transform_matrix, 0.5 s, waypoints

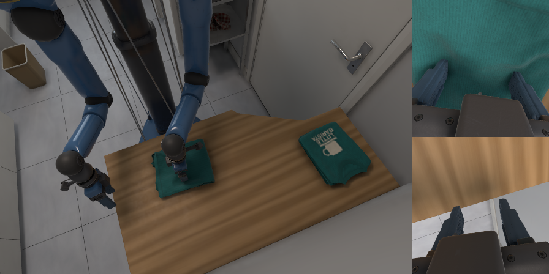R 448 -285 91, 34 12 -93, 94 1 34, 55. L 409 -5 24, 0 0 -100, -99 11 0, 94. Base. Camera 763 8 987, -42 12 -90, 36 93 -4
right matrix: -0.050 0.939 0.339 0.448 0.993 0.009 0.121 -0.285 0.111 0.342 -0.933 0.091; gripper: 0.055
left matrix: -0.115 -0.993 0.001 0.409 -0.993 0.115 -0.001 -0.005 0.000 -0.001 -1.000 0.024; gripper: 0.094
base: 0.000 0.000 0.000

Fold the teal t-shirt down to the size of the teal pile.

right matrix: -0.051 0.939 0.340 0.448 0.993 0.011 0.118 -0.285 0.108 0.344 -0.933 0.091
left matrix: -0.450 -0.893 -0.002 0.402 -0.893 0.450 0.001 -0.004 0.000 0.002 -1.000 0.023
